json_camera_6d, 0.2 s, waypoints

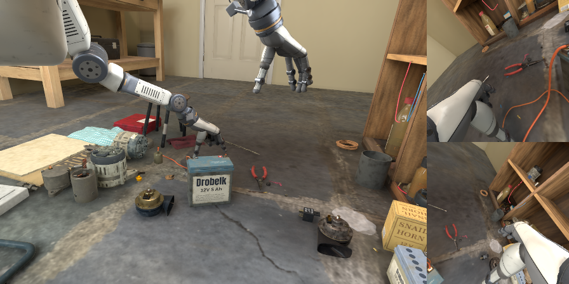R 153 -131 611, -4 93 37, 90 -13 43, 96, tips 15 -12 123, 21 106 124, 4 106 125, -13 107 122, -28 104 102. L -11 38 910, 4 91 41, -92 19 -33, 71, tips 15 12 123, 15 -104 124, 6 -43 74, -10 -40 66, -22 -39 60. Camera 441, 4 -93 -37
{"right": {"position": [0.153, -0.131, 0.611], "rotation": [-0.444, -0.348, 0.826, 0.895, -0.131, 0.426], "gripper": 0.096, "thumb": [0.015, -0.012, 0.123], "index": [0.021, 0.106, 0.124], "middle": [0.004, 0.106, 0.125], "ring": [-0.013, 0.107, 0.122], "little": [-0.028, 0.104, 0.102]}, "left": {"position": [-0.011, 0.038, 0.910], "rotation": [0.382, 0.361, -0.851, -0.923, 0.194, -0.332], "gripper": 0.071, "thumb": [0.015, 0.012, 0.123], "index": [0.015, -0.104, 0.124], "middle": [0.006, -0.043, 0.074], "ring": [-0.010, -0.040, 0.066], "little": [-0.022, -0.039, 0.060]}}

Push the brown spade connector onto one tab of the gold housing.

{"right": {"position": [0.153, -0.131, 0.611], "rotation": [-0.444, -0.348, 0.826, 0.895, -0.131, 0.426], "gripper": 0.096, "thumb": [0.015, -0.012, 0.123], "index": [0.021, 0.106, 0.124], "middle": [0.004, 0.106, 0.125], "ring": [-0.013, 0.107, 0.122], "little": [-0.028, 0.104, 0.102]}, "left": {"position": [-0.021, 0.052, 0.912], "rotation": [0.460, 0.354, -0.814, -0.884, 0.102, -0.456], "gripper": 0.071, "thumb": [0.015, 0.013, 0.123], "index": [0.015, -0.106, 0.124], "middle": [0.006, -0.043, 0.074], "ring": [-0.010, -0.041, 0.065], "little": [-0.021, -0.039, 0.060]}}
